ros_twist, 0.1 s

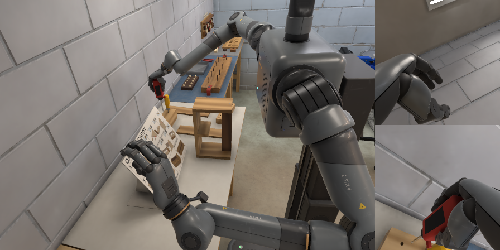R 611 -505 280, 7 -3 -100, 94 -34 8, 32, tips -2 21 120, 25 65 124, 6 74 125, -15 71 121. L 460 293 504, 85 -51 8, 12 3 -99, 41, tips 17 -18 123, 26 -76 125, 6 -76 124, -15 -77 121. Base. Camera 257 723 892, 13 -81 -57, -99 -10 -8

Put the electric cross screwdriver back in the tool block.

right_twist: {linear: {x: 0.002, y: -0.008, z: -0.093}, angular: {x: 0.00, y: 0.00, z: 0.00}}
right_gripper: {position: 0.017}
right_thumb: {thumb_x: 0.000, thumb_y: 0.000, thumb_z: 0.000}
right_index: {index_x: 0.000, index_y: 0.000, index_z: 0.000}
right_middle: {middle_x: 0.000, middle_y: 0.000, middle_z: 0.000}
right_ring: {ring_x: 0.000, ring_y: 0.000, ring_z: 0.000}
left_twist: {linear: {x: 0.000, y: 0.000, z: 0.000}, angular: {x: 0.00, y: 0.00, z: 0.00}}
left_gripper: {position: 0.042}
left_thumb: {thumb_x: 0.000, thumb_y: 0.000, thumb_z: 0.000}
left_index: {index_x: 0.000, index_y: 0.000, index_z: 0.000}
left_middle: {middle_x: 0.000, middle_y: 0.000, middle_z: 0.000}
left_ring: {ring_x: 0.000, ring_y: 0.000, ring_z: 0.000}
cmd_vel: {linear: {x: 0.000, y: 0.000}, angular: {z: 0.00}}
